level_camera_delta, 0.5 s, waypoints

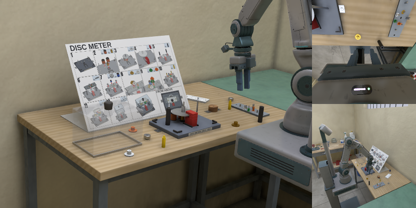R 363 478 1736, 11 99 -11, 70 0 71, 36. Base. Camera 631, 2 31 95, 100 -5 0

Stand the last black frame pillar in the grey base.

R585543528496512496500 B500500500
